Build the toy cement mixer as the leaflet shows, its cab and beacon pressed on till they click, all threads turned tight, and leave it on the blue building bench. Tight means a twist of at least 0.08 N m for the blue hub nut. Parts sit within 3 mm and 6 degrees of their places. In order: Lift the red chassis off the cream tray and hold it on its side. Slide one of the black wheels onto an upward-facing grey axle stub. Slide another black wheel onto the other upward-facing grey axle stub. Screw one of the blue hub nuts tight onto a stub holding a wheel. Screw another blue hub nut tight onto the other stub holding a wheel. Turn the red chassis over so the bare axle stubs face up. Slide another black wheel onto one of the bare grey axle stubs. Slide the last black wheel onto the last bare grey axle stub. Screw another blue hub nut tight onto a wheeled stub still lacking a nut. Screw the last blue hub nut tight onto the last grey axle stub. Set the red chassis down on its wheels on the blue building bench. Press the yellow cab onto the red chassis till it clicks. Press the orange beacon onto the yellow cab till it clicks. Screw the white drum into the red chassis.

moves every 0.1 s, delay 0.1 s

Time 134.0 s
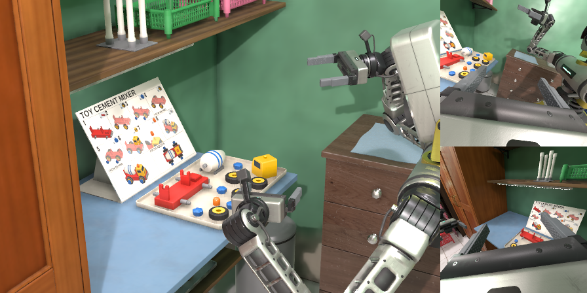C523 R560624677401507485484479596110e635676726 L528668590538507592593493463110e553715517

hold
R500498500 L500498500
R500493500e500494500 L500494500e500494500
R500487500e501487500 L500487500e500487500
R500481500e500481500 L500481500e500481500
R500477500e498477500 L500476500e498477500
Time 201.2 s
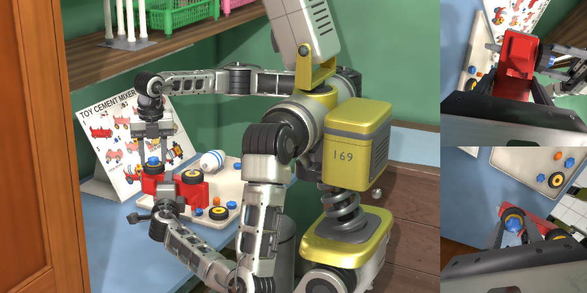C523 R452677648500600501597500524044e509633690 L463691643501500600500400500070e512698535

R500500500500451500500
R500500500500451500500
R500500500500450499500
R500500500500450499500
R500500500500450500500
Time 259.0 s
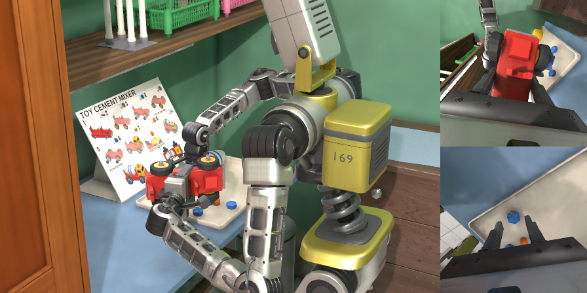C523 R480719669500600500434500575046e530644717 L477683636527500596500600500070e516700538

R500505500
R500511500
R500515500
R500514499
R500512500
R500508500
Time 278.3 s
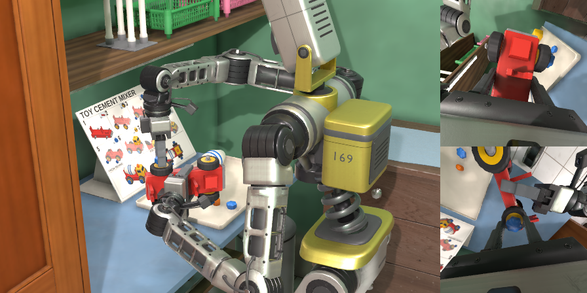C523 R459668630501600501520501402040e507622682 L477683636527500596500600500070e516700538

hold
hold
hold
R500500500500510500495
R500500500500523500500
R500500500500536500500
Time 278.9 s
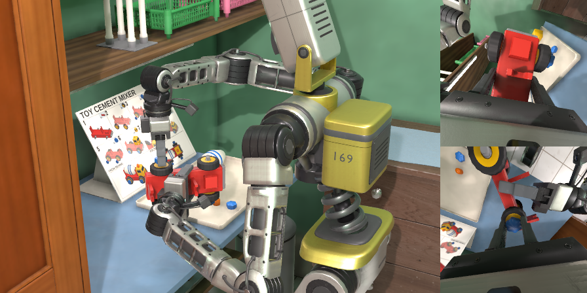C523 R459668630501600501510501401029e507622682 L477683636527500596500600500070e516700538

R500500500500547500500
R500500500500552500500
R500500500501554501500
R500500500501554501500
R500500500501554500500
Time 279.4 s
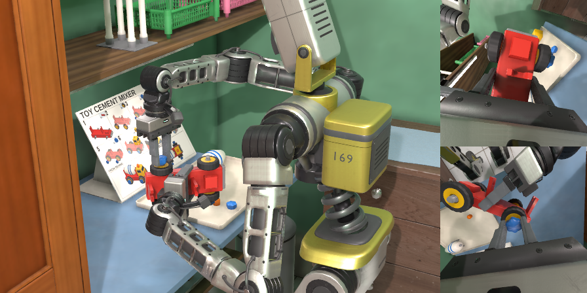C523 R459668630501600501429501429029e507621682 L477683636527500596500600500070e516700538

R500500500500554500500
R500500500501554500500
R500500501501554500500
R500500501501554501500
R500500501501554501500
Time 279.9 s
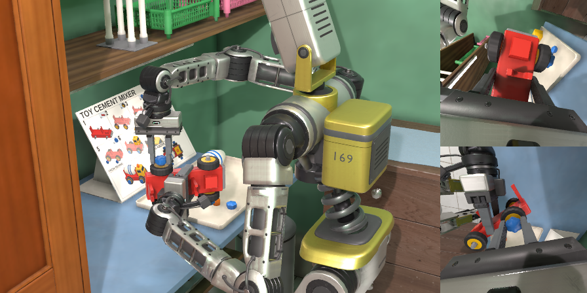C523 R459668630501600500402501521029e507619682 L477683636527500596500600500070e516700538

R500500500501554500500
R500500500501554500500
R500500500501554501500
R501500500501554501500
R501500500501554501500
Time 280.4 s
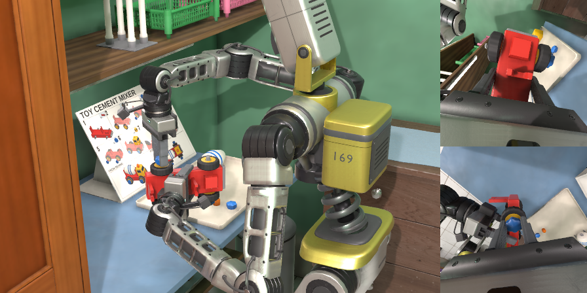C523 R459668630501600500464501593029e508617682 L477683636527500596499600500070e516700538

R500500500501553500500
R500500501501553500500
R500501501502554500500
R501500500502554500500
R501500500501554499500
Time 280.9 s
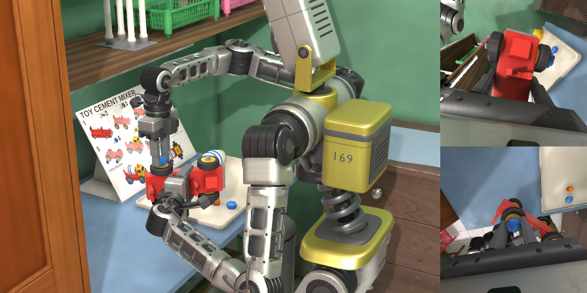C523 R459669630500600500558500582029e509614683 L477683636527499596500600501070e516700538

R501500500501554499500
R501500500501554499500
R501500500501554499500
R501500500501548499500
R501500500500539499500
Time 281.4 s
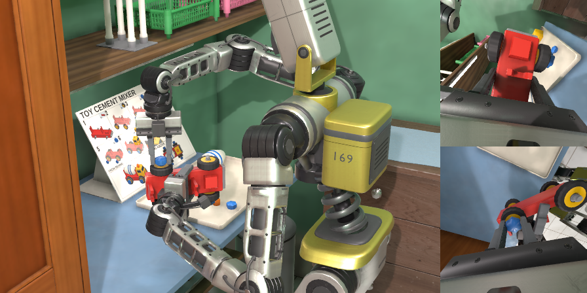C523 R459669630500600500600500497029e509611682 L477683635527500596500600500070e516700538

R501500500500524500500
R501500500500510500500
hold
hold
R500500499500500499511
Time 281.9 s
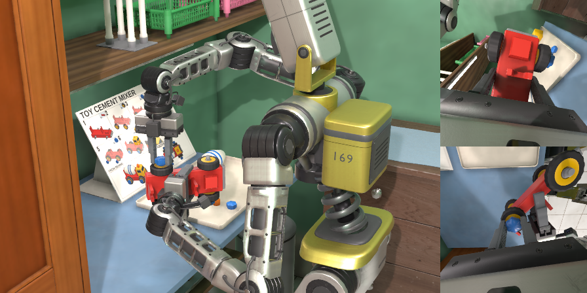C523 R459669630500600501595500468029e510609681 L477683636527500596500600500070e516700538

hold
hold
hold
R500500500500496500500
R500500500500484500500
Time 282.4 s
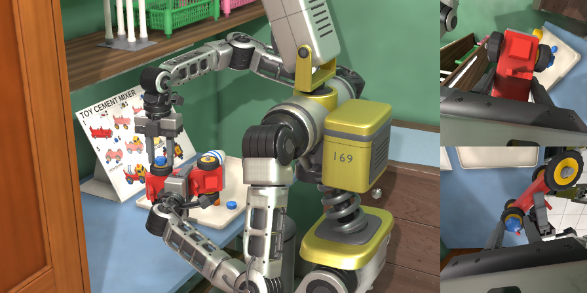C523 R459669630501600500595499470040e509610681 L477683636527500596500600500070e516700538

R500500500500470500500
R500500501500458500500
R500500500499450500500
R500499500499447500500
R501500500500447500500
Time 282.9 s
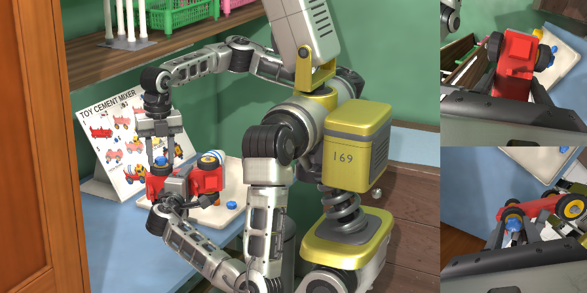C523 R459669630501600500594499535040e509612681 L477683636527500596500600500070e516700538

R500500500500446500500
R500500500500446500500
R500500500500446500500
R500500500499447500500
R500500500499447499500
